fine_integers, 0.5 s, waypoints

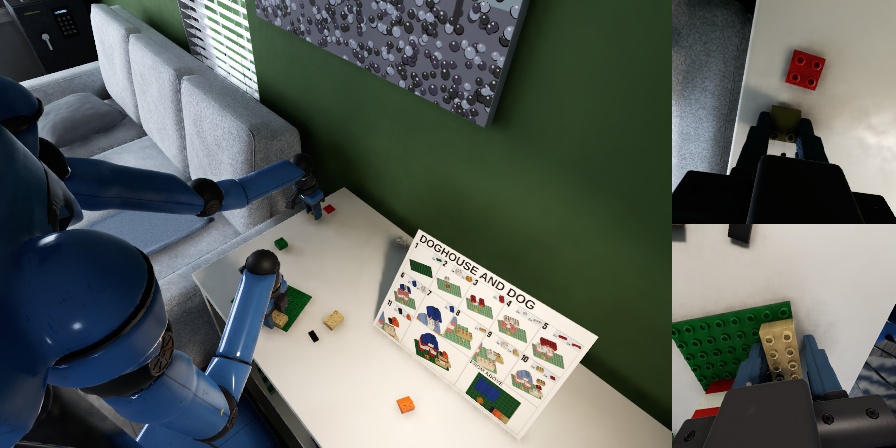R 371 2 23, 0 0 -100, -94 -34 0, 41. L 704 249 21, 17 1 -99, 7 -100 0, 30. Base. Camera 126 -548 978, 45 53 -72, 76 -65 0
37120,190,2269,-25695,18029,-52,4146,70380,24906,2126,-31228,-1091,-2708,3046,0,0,0

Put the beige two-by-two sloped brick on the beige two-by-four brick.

40941,-2921,6793,-27954,13779,-320,4146,66882,20171,5542,-31338,1720,-2422,0,21,7,-2
